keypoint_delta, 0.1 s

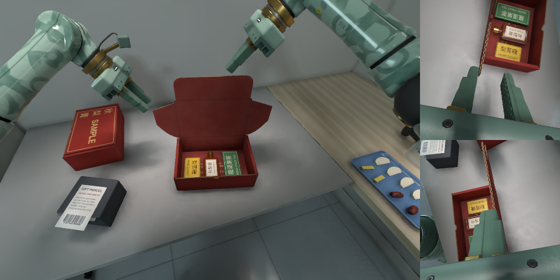R 54 213 436, -63 77 -5, -6 1 100, 0. L -183 309 416, 57 82 1, 4 -2 -100, 30. Base. Head 0 48. Camera 547, 0 74 67, 100 0 0

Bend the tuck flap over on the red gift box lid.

R467501510498500503498499503 L508514510502497501501498501 B500500500
